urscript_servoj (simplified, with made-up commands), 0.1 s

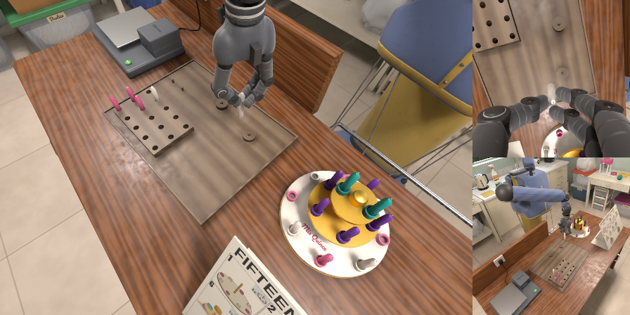R joints 124 31 -118 113 -72 23 -5, 693 -135 214, -1 -3 -100, -99 10 1, 3, tips 0 -14 176, 15 15 179, -15 7 176. Torso joints 574. Camera 898 178 594, -26 -43 -86, -85 52 0
servoj([2.1669, 0.5343, -2.0552, 1.9795, -1.2564, 0.4049, -0.0932])
rq_move(250)
set_thumb([0.000, -0.014, 0.176])
set_index([0.015, 0.015, 0.179])
set_middle([-0.015, 0.007, 0.176])
set_torso([0.574])

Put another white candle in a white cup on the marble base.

servoj([2.1689, 0.4809, -2.0155, 2.0165, -1.2374, 0.4272, -0.0859])
rq_move(255)
set_thumb([0.000, -0.010, 0.174])
set_index([0.015, 0.009, 0.176])
set_middle([-0.015, 0.007, 0.177])
set_torso([0.575])
